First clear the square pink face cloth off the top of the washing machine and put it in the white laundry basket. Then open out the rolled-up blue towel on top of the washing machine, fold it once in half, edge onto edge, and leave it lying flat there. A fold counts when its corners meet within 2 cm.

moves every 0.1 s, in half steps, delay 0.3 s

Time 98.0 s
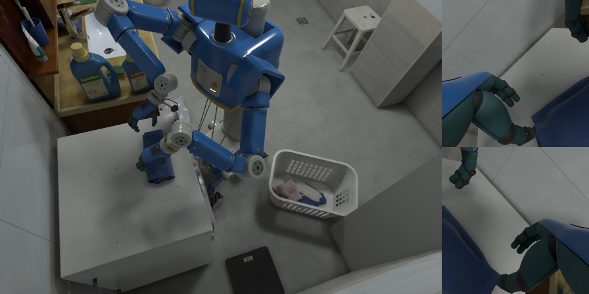C559 R433732415492600496410491457052t515513624i521580625m504580625e410648484 L447732371492600498595508530052t515487624i521420625m504420625e540735372

R477554467511490478500t500501500i500498500m500499500 L476550497506500477500t500499500i500501500m500501500
R486548476509492482500t500506500i500495500m500498500 L483546500505500482500t500495500i500504500m500502500
R494544485506494488500t499495501i500502501m500499501 L488542501504500488500t500505501i500498501m500501501
R497538492i500502500 L496538501503500493500i500499500
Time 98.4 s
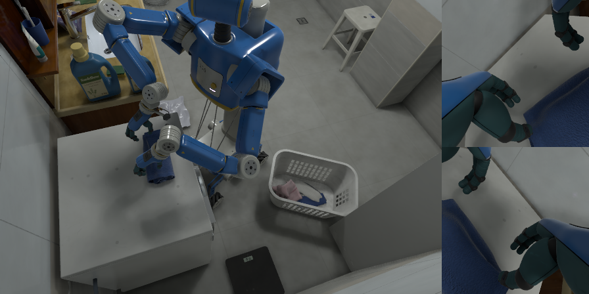C559 R429742408507600504413508452042t515520624i521576625m504578625e405657482 L443742370508600503595492530042t515480624i521424625m504422625e533734372

R499536498499500498500m500499500 L499534503t500504500m500501500
R500534500499500498500t500498500 L499534503
R499526503 L499526503
R499510503 L501512502
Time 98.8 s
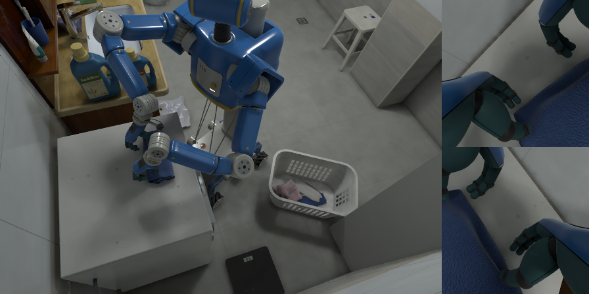C559 R427752404516598510416519449040t515520624i521574626m504576625e403665479 L440751370518598506594481529040t515480625i521426626m504424626e529735373

hold
Rt500501500 Lt500498500
Rt500505500i500495500m500495500 Lt500494500i500505500m500505500
hold
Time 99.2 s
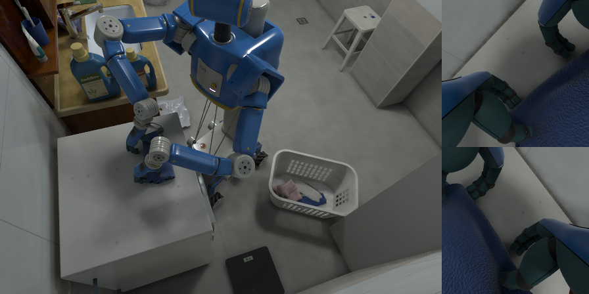C559 R427757404516598510416519449043t515518624i521575625m504576625e403668478 L440757370518598506594481529043t515483624i521425625m504425625e530737374

Rt500505500i500495500 Li500505500m500505500
Rt500505500i500495500m500495500 Lt500495500i500505500m500505500
Rt500505500i500496500 Lt500495500i500505500m500505500
Rt500505500i500495500m500495500 Lt500494500i500505500m500505500
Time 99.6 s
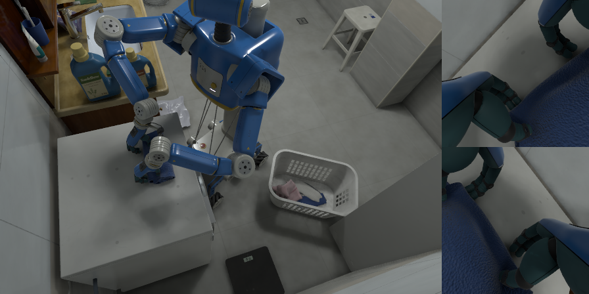C559 R428757404516598510416519449036t515520624i521571625m504571625e403668478 L440756370518598506594481529037t515481625i521429625m504429625e530737374

Rt500506500i500495500m500495500 Lt500493500i500505500m500505500
Rt500506500i500495500m500495500 Lt500493500i500505500m500505500
Rt500507499i500495500m500495500 Lt500498499i500505500m500505500
Rt500507499i500495500m500495500 Li500505500m500505500
